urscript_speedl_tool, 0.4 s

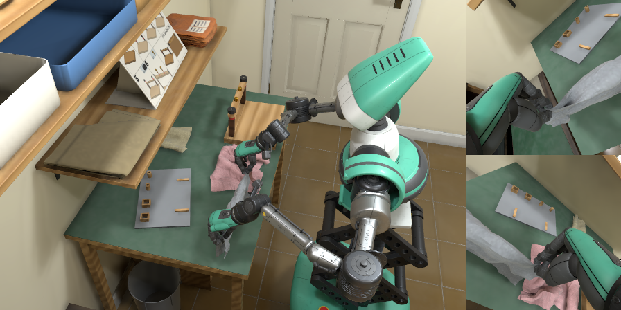R 45 1123 1149, -2 100 0, -97 -2 24, 0, tips 16 34 124, 23 45 124, 5 45 124, -13 47 121, -27 49 109. L -30 1126 861, -2 100 0, 97 2 -26, 0, tips 15 -34 124, 23 -47 124, 4 -48 126, -12 -47 122, -28 -49 110. Base. Camera 1286, 0 67 74, 100 0 0

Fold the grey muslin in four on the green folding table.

speedl(in_tool([-0.002, 0.021, 0.043, 0.00, 0.00, 0.00]), a=5) # right
rq_move(255) # right
set_thumb([0.000, 0.000, 0.000]) # right
set_index([0.000, 0.000, 0.000]) # right
set_middle([0.000, 0.000, 0.000]) # right
set_ring([0.000, 0.000, 0.000]) # right
set_little([0.000, 0.000, 0.000]) # right
speedl(in_tool([0.001, -0.006, 0.049, 0.00, 0.00, 0.00]), a=5) # left
rq_move(255) # left
set_thumb([0.000, 0.000, 0.000]) # left
set_index([0.000, 0.000, 0.000]) # left
set_middle([0.000, 0.000, 0.000]) # left
set_ring([0.000, 0.000, 0.000]) # left
set_little([0.000, 0.000, 0.000]) # left
set_base([0.000, 0.000, 0.000])
